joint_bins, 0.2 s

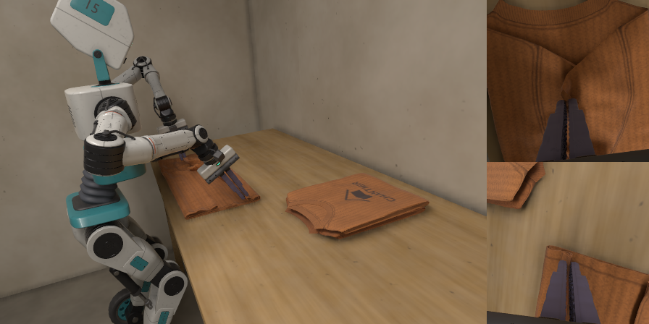R joints 106 111 -121 138 -127 61 -45, 357 -432 830, 49 -8 -87, -86 14 -50, 5. L joints 118 24 -123 131 -94 58 3, 342 88 847, 17 -3 -98, 97 -17 17, 5. Torso joints 305. Base. Camera -112 -1317 1284, 45 83 -32, 85 -51 -10

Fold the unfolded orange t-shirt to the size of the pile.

129 119 132 123 139 137 129 40 127 130 129 123 136 128 119 39 128 128 128 128
